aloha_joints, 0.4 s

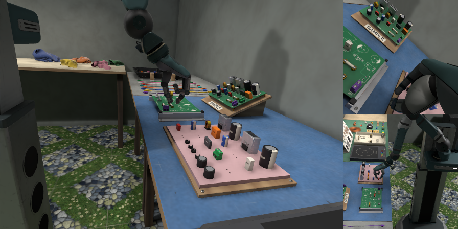R joints 90 42 128 -28 2, 75 -474 887, 2 -2 -100, -3 -100 2, 2, tips 16 33 123, 16 56 124, 6 44 73. Torso joints 725. Base. Camera -501 -318 1044, 92 -24 -33, -22 -97 8
[1.574, 0.735, 2.228, -0.489, 0.037, 0.02, 0.016, 0.033, 0.123, 0.016, 0.056, 0.124, 0.006, 0.044, 0.073, 0.725, 0.000, 0.000, 0.000]

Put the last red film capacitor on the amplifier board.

[1.575, 0.735, 2.228, -0.490, 0.036, 0.07, 0.015, 0.032, 0.125, 0.015, 0.062, 0.125, 0.006, 0.044, 0.074, 0.725, -0.006, 0.000, 0.000]
